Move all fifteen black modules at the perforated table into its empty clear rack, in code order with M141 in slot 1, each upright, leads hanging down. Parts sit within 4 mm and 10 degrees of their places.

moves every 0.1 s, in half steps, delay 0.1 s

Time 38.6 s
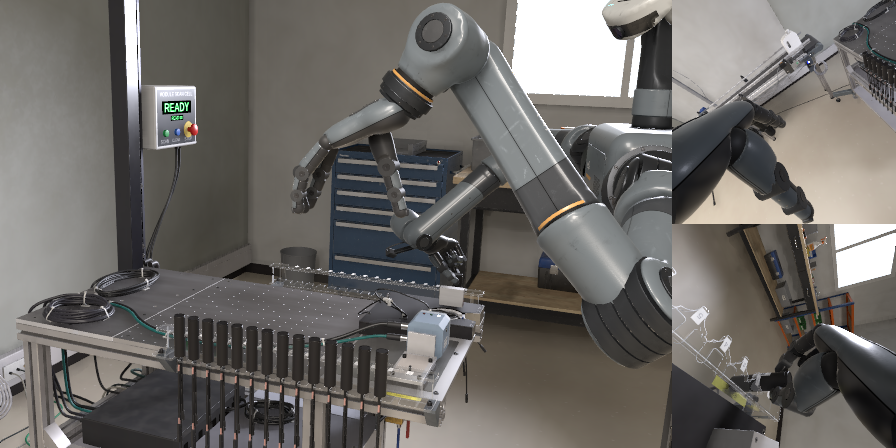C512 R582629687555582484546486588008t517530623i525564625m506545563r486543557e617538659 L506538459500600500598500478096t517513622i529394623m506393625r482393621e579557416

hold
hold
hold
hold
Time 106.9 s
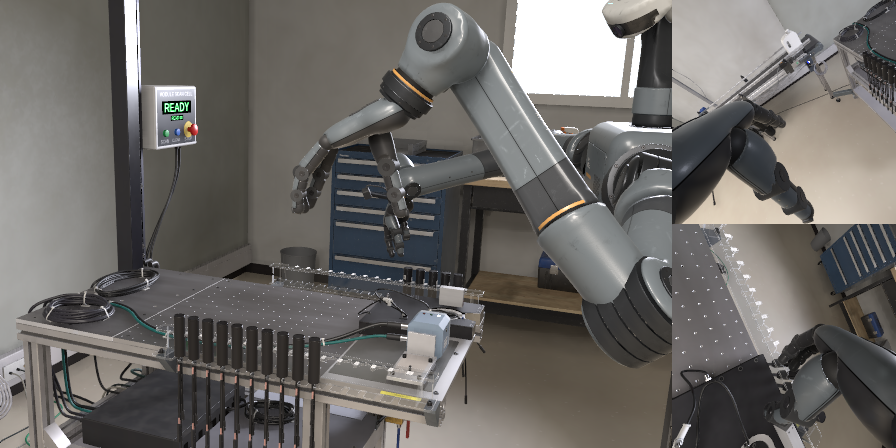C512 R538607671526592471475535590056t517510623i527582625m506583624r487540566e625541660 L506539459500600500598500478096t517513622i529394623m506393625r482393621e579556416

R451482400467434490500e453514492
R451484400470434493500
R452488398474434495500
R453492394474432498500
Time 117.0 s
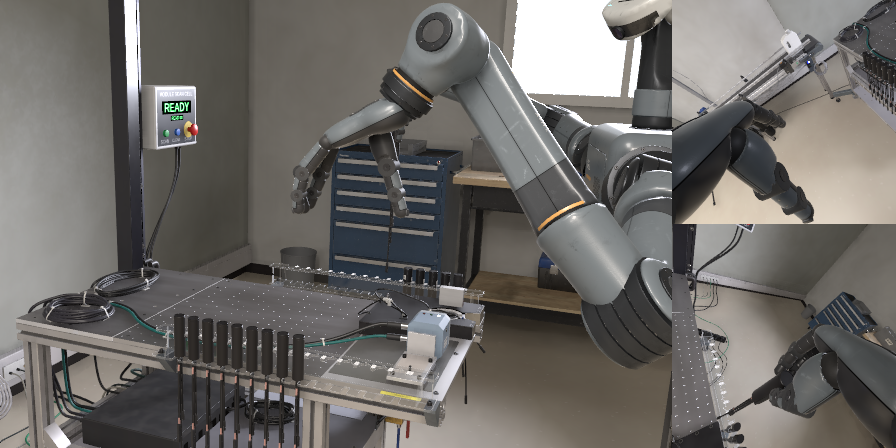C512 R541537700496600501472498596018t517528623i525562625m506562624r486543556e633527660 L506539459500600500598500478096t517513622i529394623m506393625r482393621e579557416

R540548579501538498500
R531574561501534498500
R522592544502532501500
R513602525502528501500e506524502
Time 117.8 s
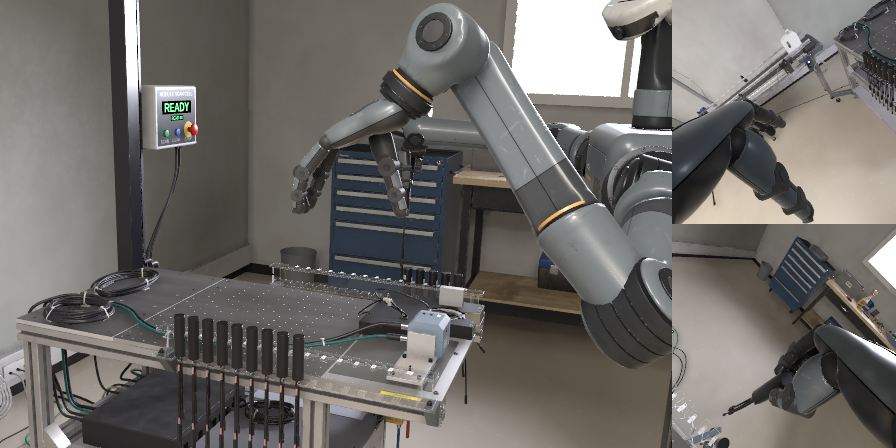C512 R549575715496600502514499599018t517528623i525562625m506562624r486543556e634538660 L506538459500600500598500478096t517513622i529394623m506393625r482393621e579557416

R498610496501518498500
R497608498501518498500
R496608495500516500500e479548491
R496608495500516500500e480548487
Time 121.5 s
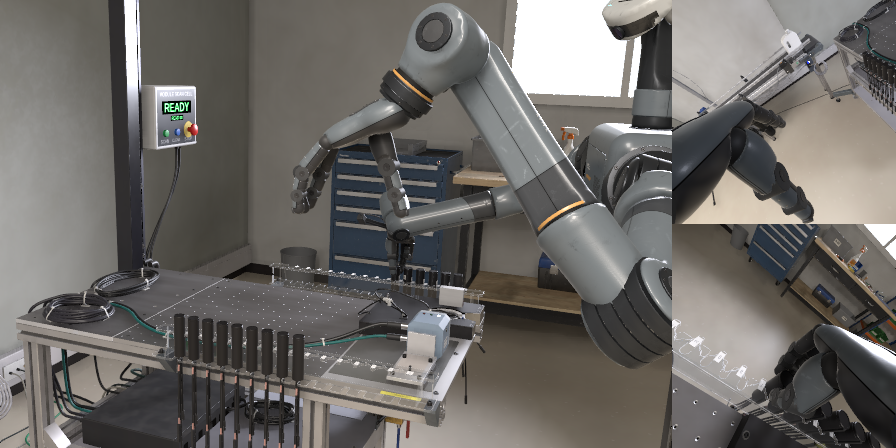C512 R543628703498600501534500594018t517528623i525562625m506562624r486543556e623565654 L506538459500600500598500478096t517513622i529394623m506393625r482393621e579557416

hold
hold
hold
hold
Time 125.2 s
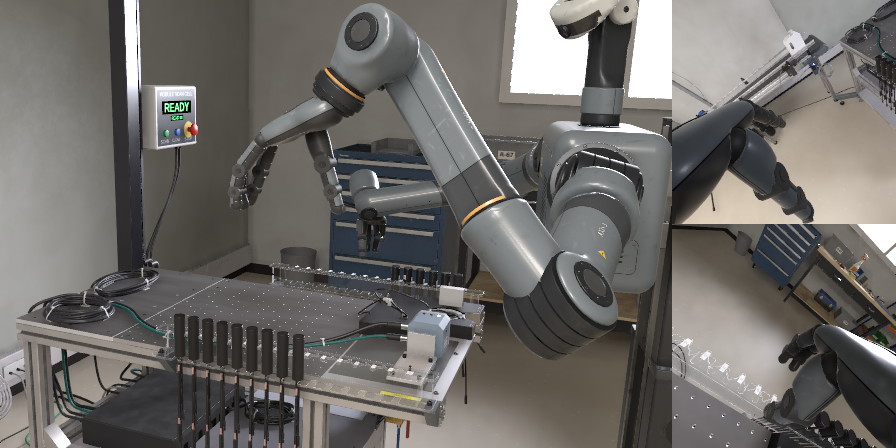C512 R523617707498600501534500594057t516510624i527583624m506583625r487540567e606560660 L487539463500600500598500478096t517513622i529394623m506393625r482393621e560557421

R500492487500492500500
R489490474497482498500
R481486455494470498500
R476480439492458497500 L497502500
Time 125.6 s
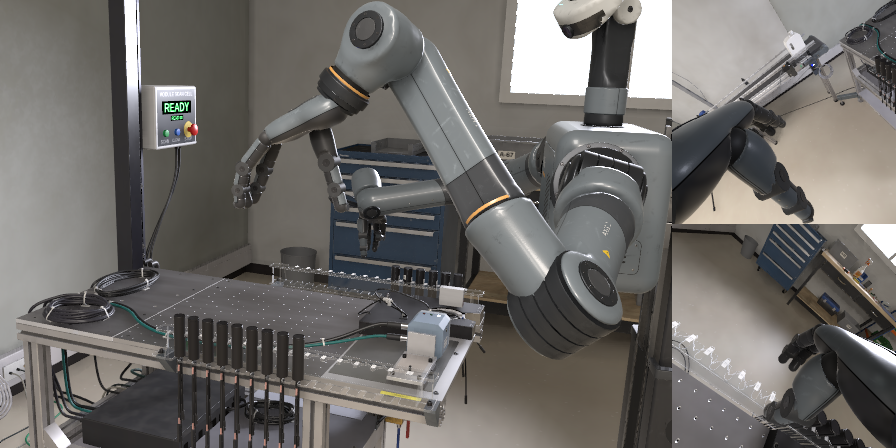C512 R522614701498600499522501598057t516510624i527583624m506583625r487540567e608558661 L487539463500600500598500478096t517513622i529394623m506393625r482393621e560557421

R474472419492446497500
R469468406491438496500
R465472398491432496500e512476507
R465478398490430497500e508478506
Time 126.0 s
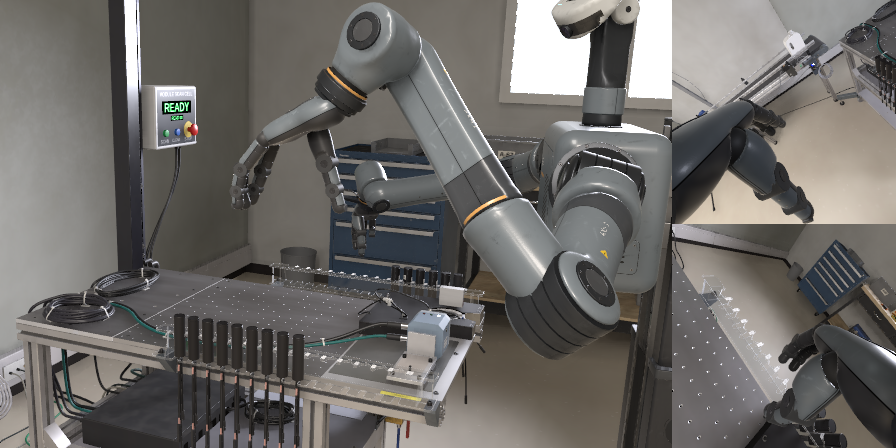C512 R516608684502600495483505598057t516510624i527583624m506583625r487540567e612554663 L488538463500600500598500478096t517513622i529394623m506393625r482393621e560557421

R463480396490430497500e505484504
R465482395490430497500e496490502
R467486394491430498500
R469490393493430500500
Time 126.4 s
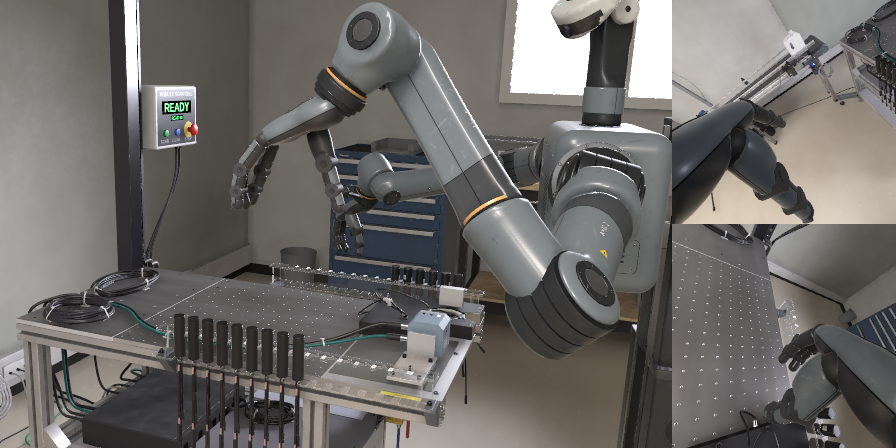C512 R509604662508599492436511576057t516510624i527583624m506583625r487540567e612552663 L488539463500600500598500478096t517513622i529394623m506393625r482393621e560557421

R467492392493430500500
R467496392492430501500
R467500392493428502500
R469504393495430504500
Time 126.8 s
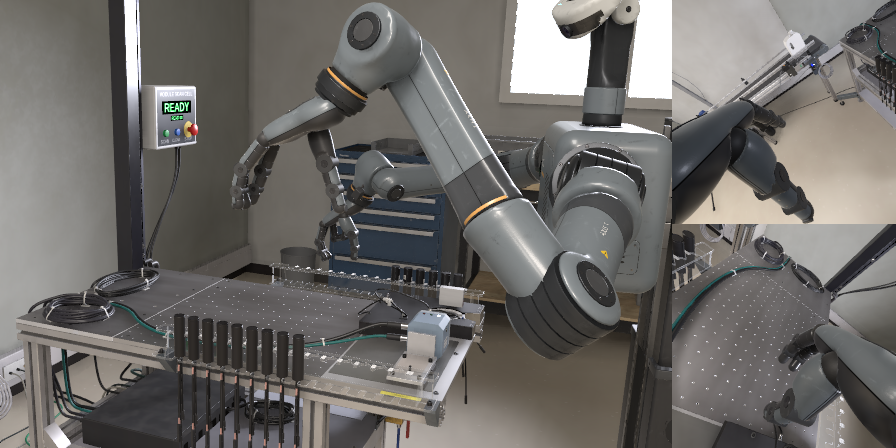C512 R502603638512599494406513533057t516510624i527583624m506583625r487540567e606555662 L488539463500600500598500478096t517513622i529394623m506393625r482393621e560557421

R471508393495430504500
R473510391494428505500e452520484
R473514391494430505500e447520480
R474518389494430505500e441522475
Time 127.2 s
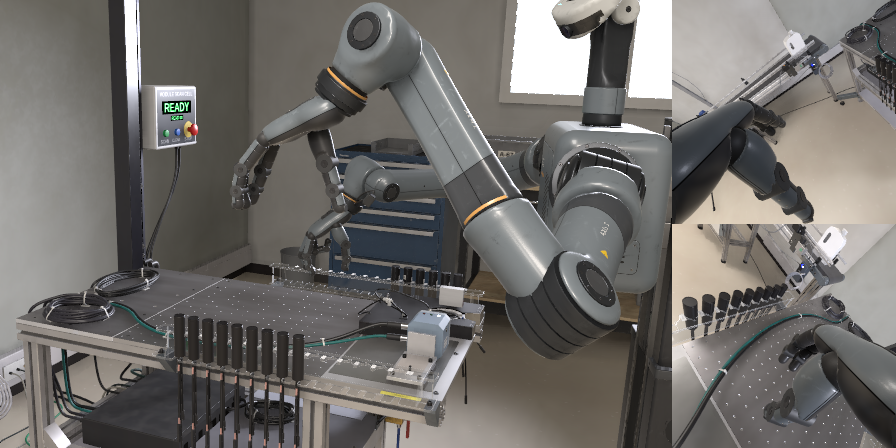C512 R496604615511599498403510480057t516510624i527583624m506583625r487540567e595559658 L488539463500600500598500478096t517513622i529394623m506393625r482393621e560557421

R475522391495430506500
R475526391496430509500
R477528392496432509500
R479530396496434509500
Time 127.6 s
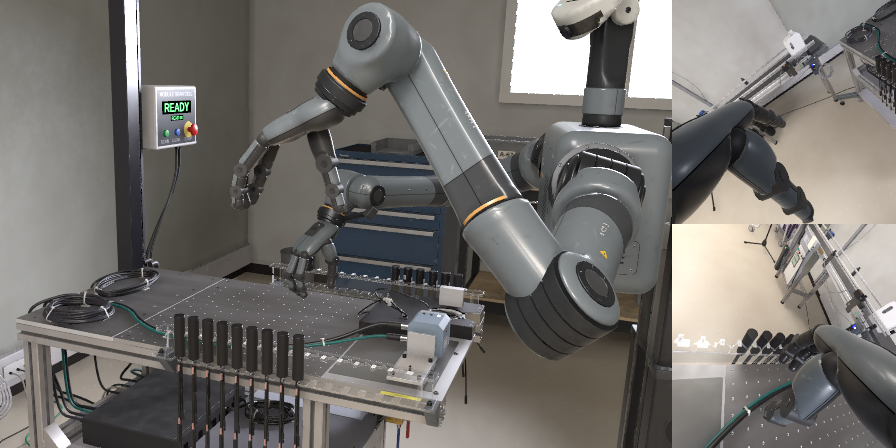C512 R491610591506600501425505433057t516510624i527583624m506583625r487540567e581565650 L488539463500600500598500478096t517513622i529394623m506393625r482393621e560557421

R482528408496440509500
R487526425496450509500
R491518446495466506500
R496512466498478503500
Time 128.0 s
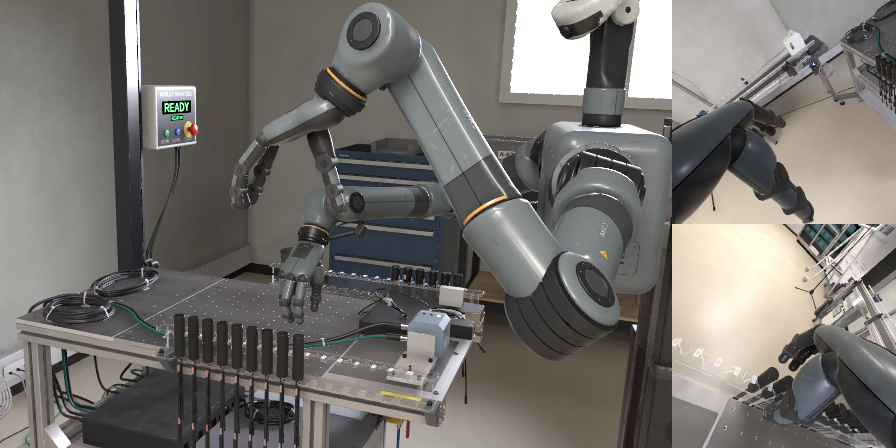C512 R487615572499600500458499409057t516510624i527583624m506583625r487540567e571568641 L488539463500600500598500478096t517513622i529394623m506393625r482393621e560557421

R497506485
R498500496499496502500
R500500500499500502500
R502500501
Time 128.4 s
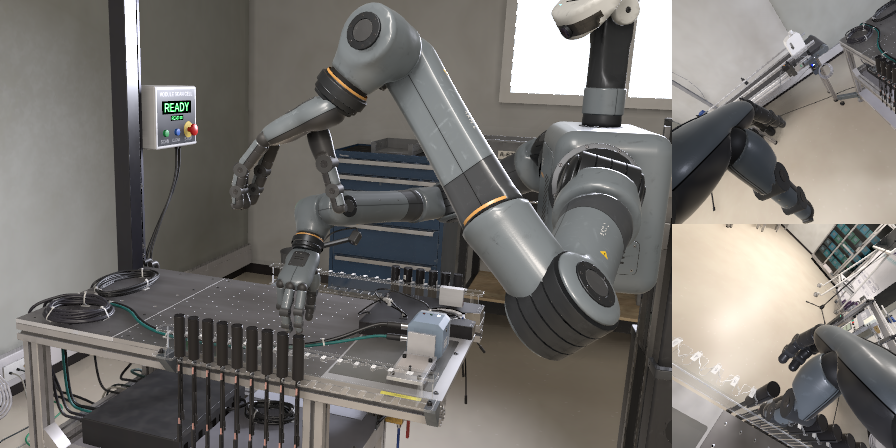C512 R486617569498600499465498406057t516510624i527583624m506583625r487540567e569569639 L488539463500600500598500478096t517513622i529394623m506393625r482393621e560557421

hold
hold
hold
R497510500t501505500i499494500m500494500
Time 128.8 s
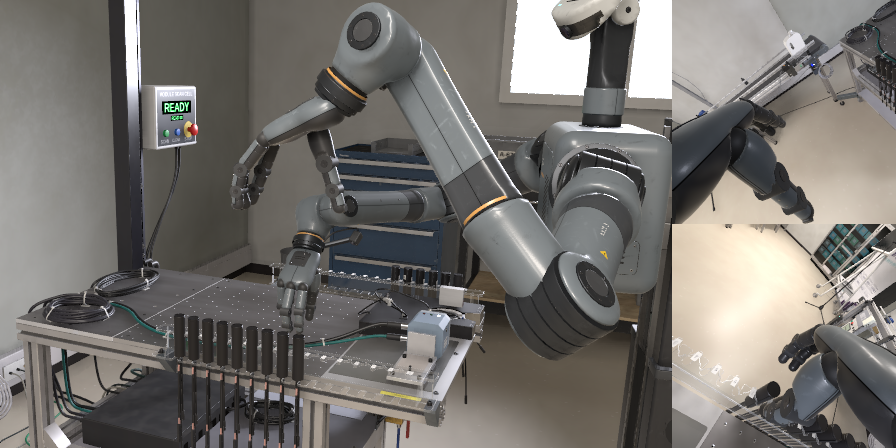C512 R486617569498600498465498406057t516510624i527583624m506583625r487540567e570569639 L488539463500600500598500478096t517513622i529394623m506393625r482393621e560557421

R494522501t501511500i499489500m500489500
R494536501t500511500i499488500m500488500
R494544501t500511500i499488500m500488500
R499540502t500510500i499489500m500488500
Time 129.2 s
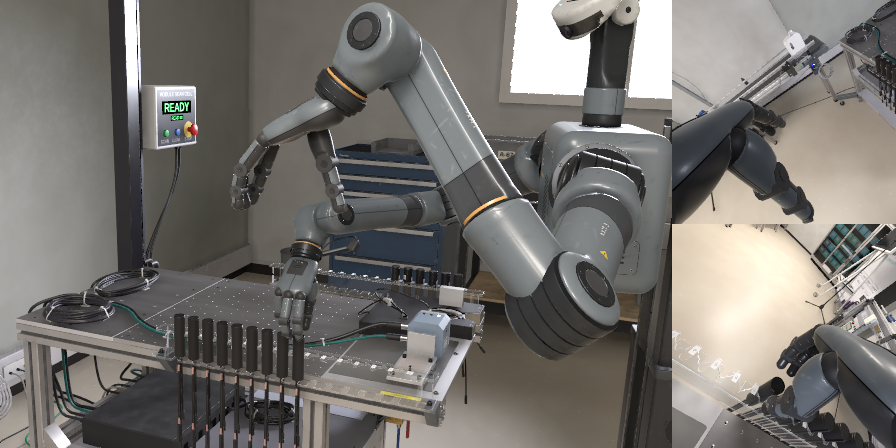C512 R485624569498600499465498406031t517522624i526570625m506570625r487540567e569571637 L488539463500600500598500478096t517513622i529394623m506393625r482393621e560557421

R500528500t500510500i499493500m500494500
R500514500t500504500i500495500m500495500
R500504500t501505498i500497499m500497498
R497498490t502518494i499491497m500491496r500500498
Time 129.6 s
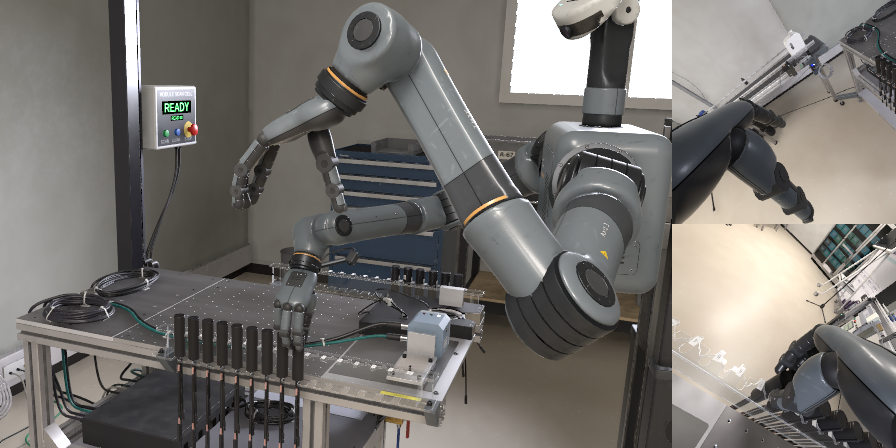C512 R485627569498600499465498406020t517526624i525563625m506563625r487540567e569573636 L488538463500600500598500478096t517513622i529394623m506393625r482393621e560557421

R493492480t503530488i499486495m500486493r500500497
R489490474t504531487i499485494m500485493r500500497
R491492473t504531487i499484494r500500497
R491494473r500500497
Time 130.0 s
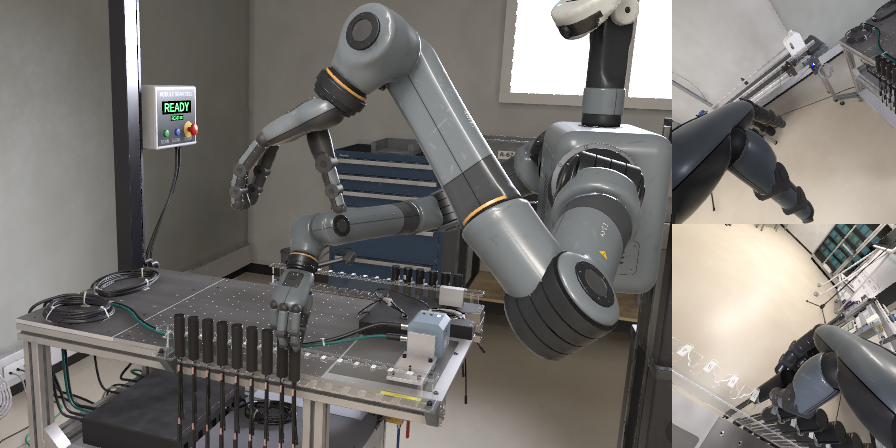C512 R483626564498600498465498406017t517530623i525563624m506562624r487540563e567573633 L488539463500600500598500478096t517513622i529394623m506393625r482393621e560557421

R491494473t504529488r500500497
R489496474t503528489i499485494r500500497
R491498476t503526490i499485495m500486494
R494498485t503525491i499486495m500487494r500501497
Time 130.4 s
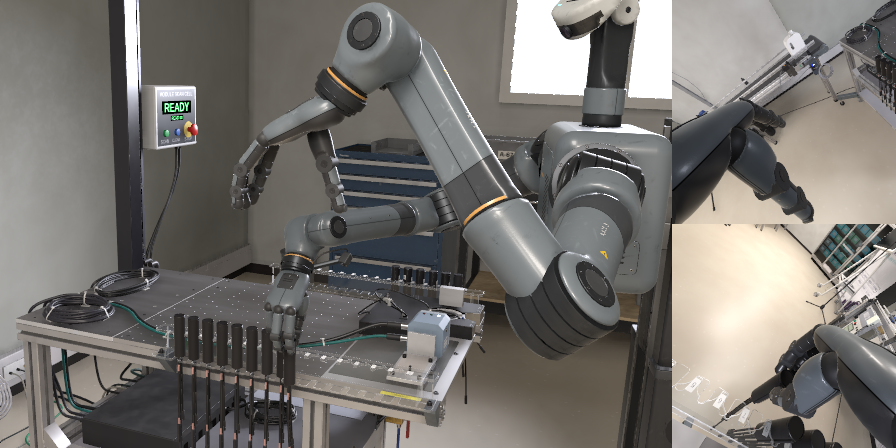C512 R481625558498600499465498406017t517529623i525563624m506562624r487540559e563573629 L488539463500600500598500478096t517513622i529394623m506393625r482393621e560557421

R499498494t503524491i499487495
Rt503523492
Ri499487496m500488495r500501499
hold
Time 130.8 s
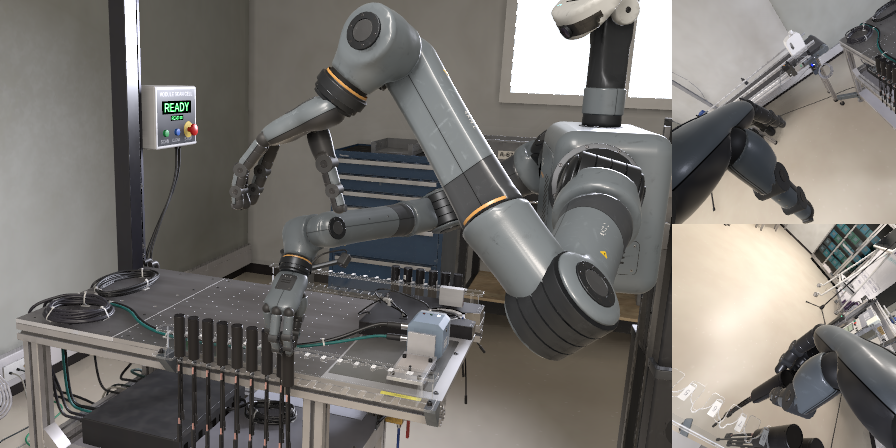C512 R480625558498600498465498406017t517529623i525563624m506562624r487541557e563573629 L488539463500600500598500478096t517513622i529394623m506393625r482393621e560557421

Rr500501499
hold
hold
hold
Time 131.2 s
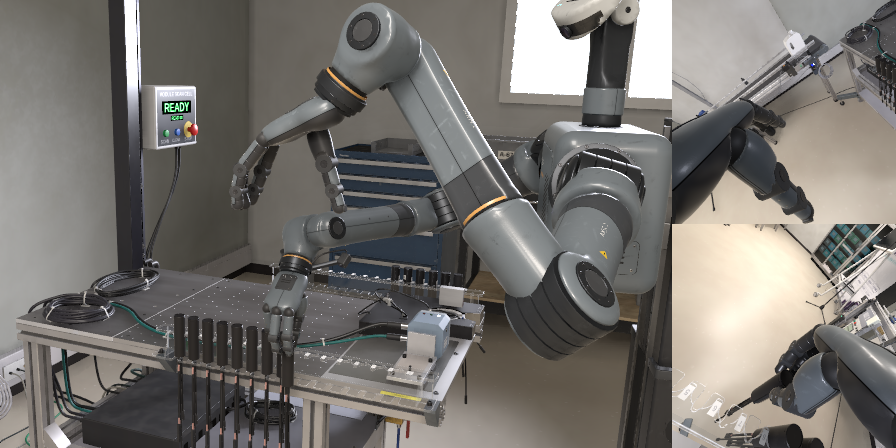C512 R480625558498600498465498406017t517529623i525564624m506562624r486542556e563573629 L488539463500600500598500478096t517513622i529394623m506393625r482393621e560557421

hold
hold
hold
hold
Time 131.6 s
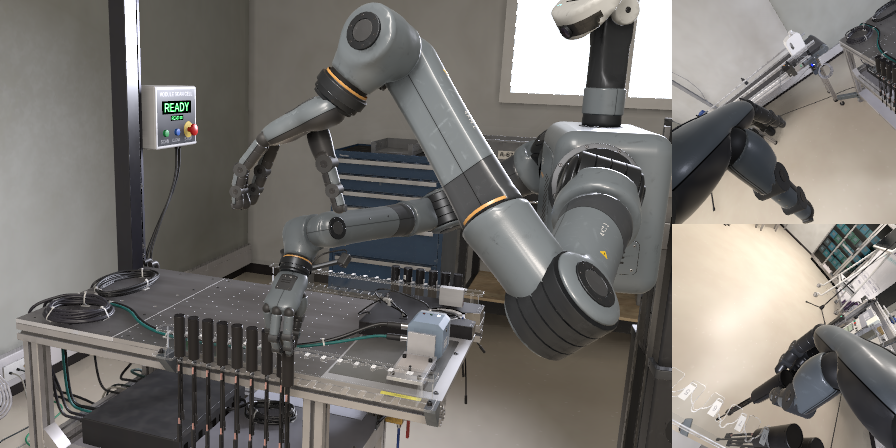C512 R480625558498600498465498406017t517529623i525564624m506562624r486542556e563573629 L488539463500600500598500478096t517513622i529394623m506393625r482393621e560557421

hold
hold
R500484497e495488504
R496466495499502502500
R496442492496508502500
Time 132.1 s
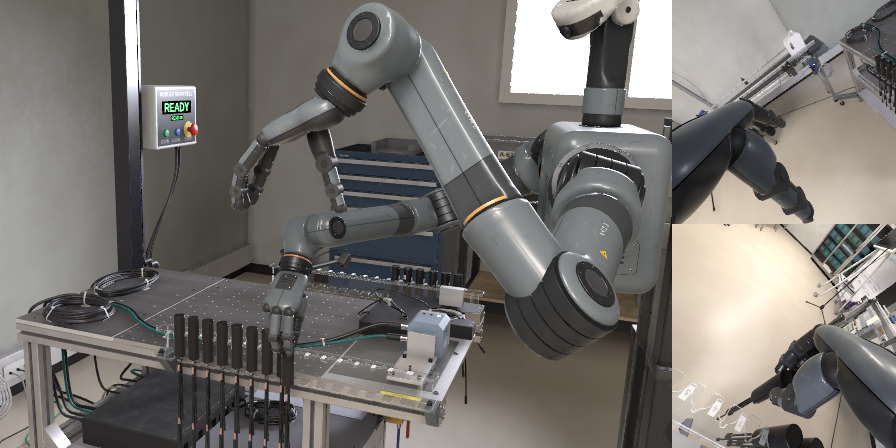C512 R480622557497600498464497407017t517529623i525564624m506562624r486542556e563571630 L488539463500600500598500478096t517513622i529394623m506393625r482393621e560557421

R497422490494512501500
R498402493497518500500
R500394497500526500500
R502388501500530500500
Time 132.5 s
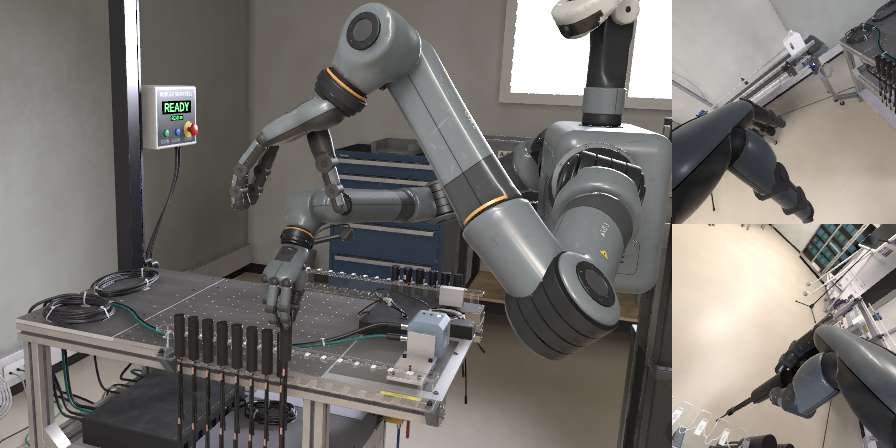C512 R480605556497600496454495411017t517529623i525564624m506562624r486542556e562566633 L488539463500600500598500478096t517513622i529394623m506393625r482393621e560557421

R502390501498530499500
R502388501498530499500
R502390501500530500500
R502390501500530500500
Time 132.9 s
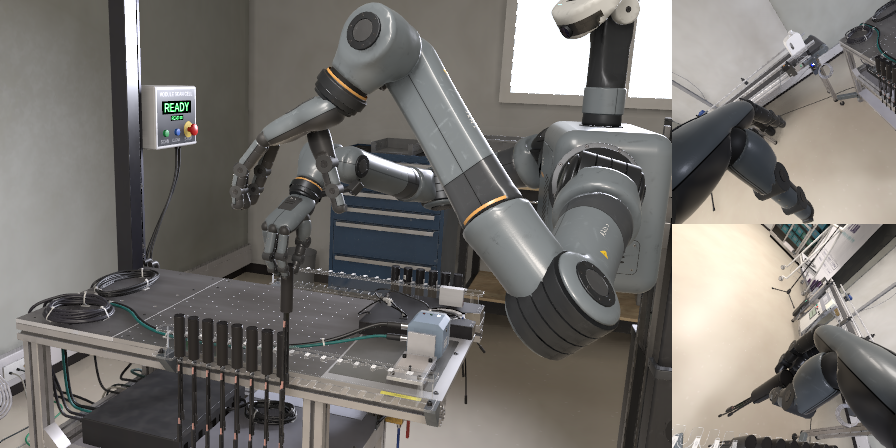C512 R480581556496600496435494424017t517529623i525564624m506562624r486542556e560558636 L488539463500600500598500478096t517513622i529394623m506393625r482393621e560557421

R502390501500530500500
R504388508500532500500e483442502
R506394515500534500500e486444502
R511400529500536500500e492452504
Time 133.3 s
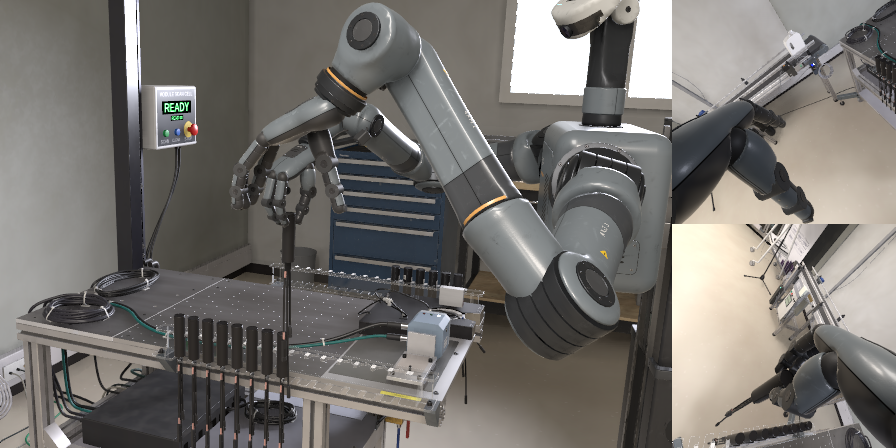C512 R481557557495600496419494442017t517529623i525564624m506562624r486542556e557547636 L488539463500600500598500478096t517513622i529394623m506393625r482393621e561557421

R516414542500536500500e501458511
R519426560500538500500e513464523
R524442574500538500500e523470530
R527464586498538499500e535482540
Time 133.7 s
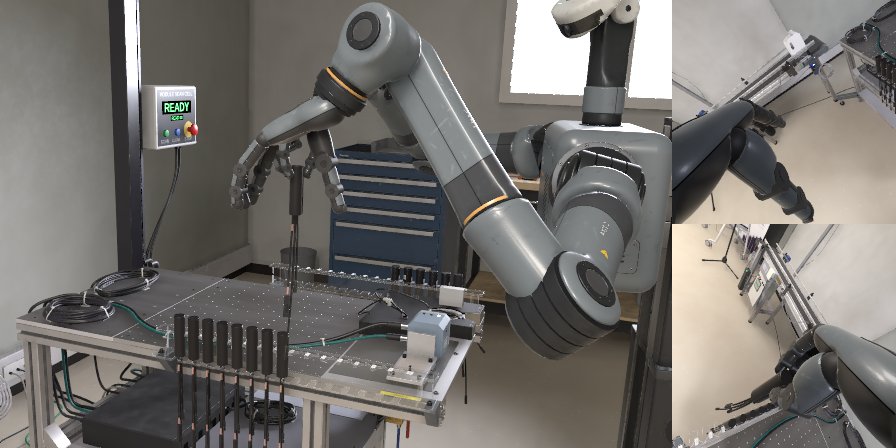C512 R485539568494600497406494466017t517529623i525564624m506562624r486542556e559539641 L488539463500600500598500478096t517513622i529394623m506393625r482393621e561557421

R530476596500538497500e544488544
R532490603501536498500e555492550
R529498603501534498500e559496548
R526500608501534498500
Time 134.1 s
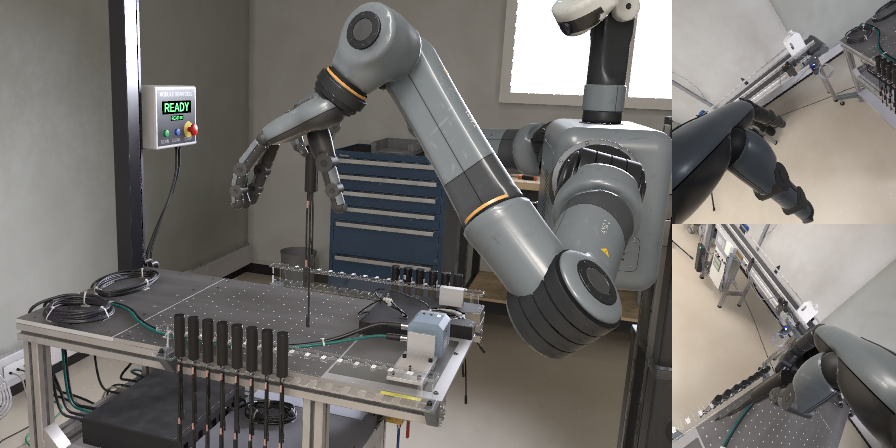C512 R491535589494600498400494494017t517529623i525564624m506562624r486542556e571538651 L488539463500600500598500478096t517513622i529394623m506393625r482393621e560557421

R520498609500534500500
R515502609500534500500
R511502611501534498500
R509500610501534498500
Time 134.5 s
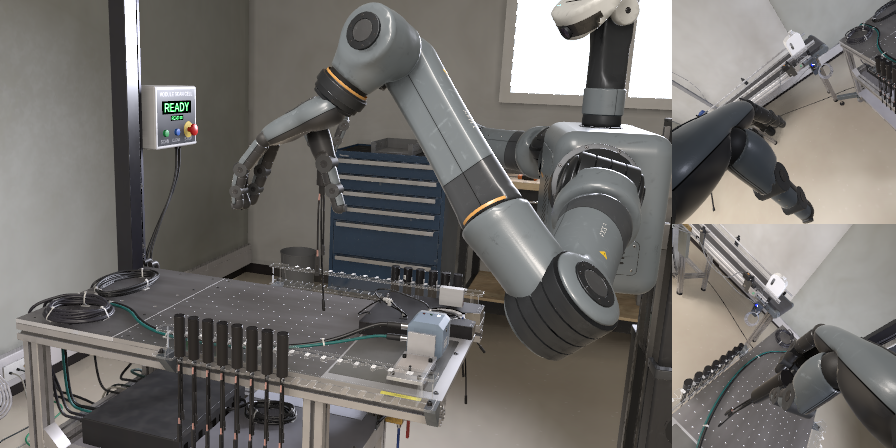C512 R495535613494600498402494520017t517529623i525564624m506562624r486542556e584537659 L488539463500600500598500478096t517513622i529394623m506393625r482393621e560557421

R511500607500534497500
R516500608500534500500
R519500607500534500500
R524500607501534498500
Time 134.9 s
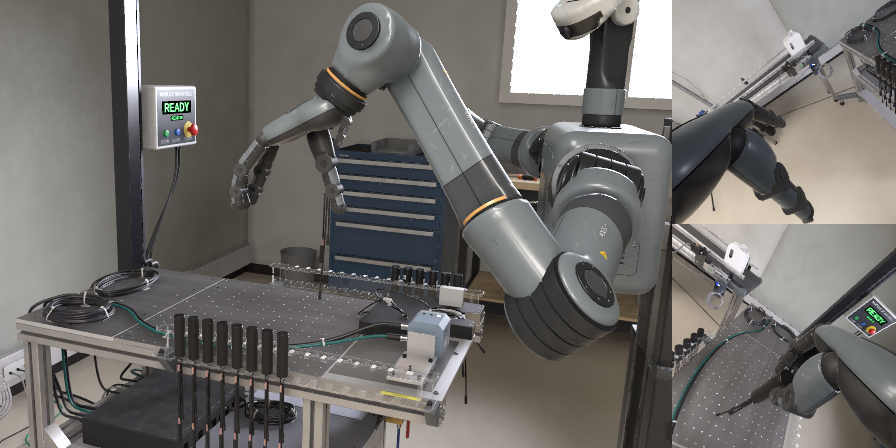C512 R499535639494600499412495547017t517529623i525564624m506562624r486542556e595536662 L488539463500600500598500478096t517513622i529394623m506393625r482393621e560557421

R529500607501536498500
R534500604500536500500
R538498602500536500500
R543498598501536498500e549476505
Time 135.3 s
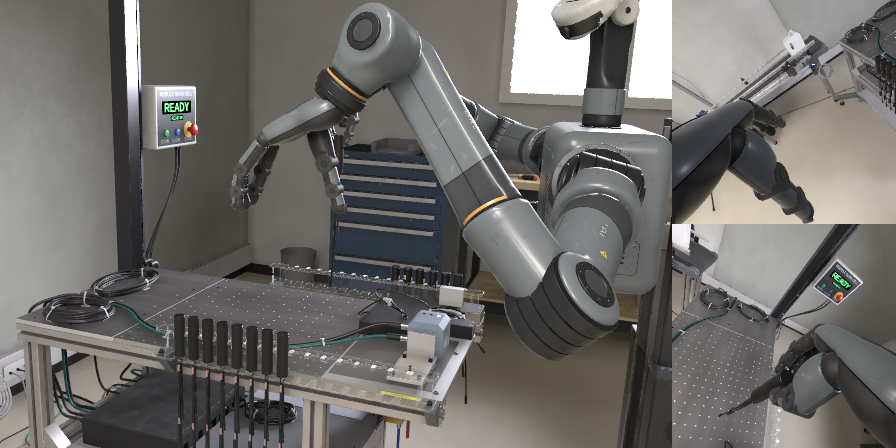C512 R505536660494600500425496566017t517529623i525564624m506562624r486542556e605533664 L488539463500600500598500478096t517513622i529394623m506393625r482393621e560557421

R549498598501536498500
R554498597501534498500
R557498594500534500500t502522492i499486495
R559498591500534500500
